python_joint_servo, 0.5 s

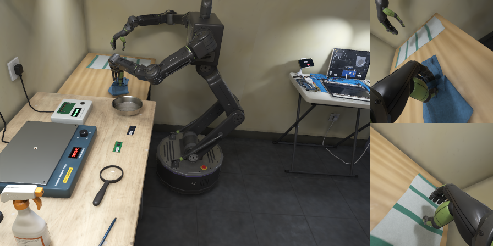R joints 63 65 -69 93 58 -56 38, 556 -382 134, 0 1 -100, 100 -8 0, 50, tips 15 15 124, 21 79 125, 4 79 126, -12 80 122, -28 82 109. L joints 55 13 -63 65 81 -66 -53, 513 -25 33, 0 0 -100, 0 100 0, 20, tips 15 -29 124, 21 -65 125, 4 -64 125, -13 -65 122, -28 -68 110. Torso joints 412. Base. Camera 333 1665 876, -13 -82 -56, -99 9 10
right.servo_j([1.103, 1.137, -1.199, 1.623, 1.005, -0.977, 0.655])
right.gripper.move(0.050)
right.move_thumb(0.015, 0.015, 0.124)
right.move_index(0.021, 0.079, 0.125)
right.move_middle(0.004, 0.079, 0.126)
right.move_ring(-0.012, 0.080, 0.122)
right.move_little(-0.028, 0.082, 0.109)
left.servo_j([0.967, 0.224, -1.093, 1.133, 1.412, -1.143, -0.923])
left.gripper.move(0.020)
left.move_thumb(0.015, -0.029, 0.124)
left.move_index(0.021, -0.065, 0.125)
left.move_middle(0.004, -0.064, 0.125)
left.move_ring(-0.013, -0.065, 0.122)
left.move_little(-0.028, -0.068, 0.110)
torso.move(0.412)
base.move(0.000, 0.000, 0.000)

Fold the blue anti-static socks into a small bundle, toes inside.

right.servo_j([1.103, 1.137, -1.199, 1.622, 1.006, -0.976, 0.653])
right.move_thumb(0.015, 0.014, 0.124)
right.move_index(0.021, 0.080, 0.125)
right.move_middle(0.004, 0.079, 0.125)
left.servo_j([0.992, 0.196, -1.091, 1.110, 1.411, -1.155, -0.909])
left.gripper.move(0.031)
left.move_thumb(0.014, -0.023, 0.125)
left.move_index(0.021, -0.070, 0.125)
left.move_middle(0.004, -0.070, 0.125)
left.move_ring(-0.012, -0.070, 0.121)
left.move_little(-0.027, -0.072, 0.109)
